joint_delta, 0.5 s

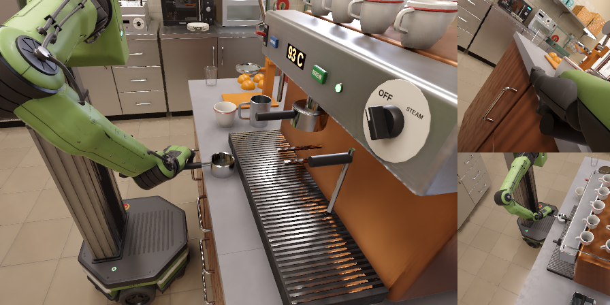R joints -61 88 111 31 34, 262 -276 -13, 15 33 -93, 34 87 36, 0, tips 53 100 77, 23 51 73, 5 52 76, -12 53 85. Torso joints 719. Camera 284 -879 488, 16 79 -59, 98 -19 2

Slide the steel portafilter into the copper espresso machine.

R516512528465431500t501500500i500500500m500500499r500499498
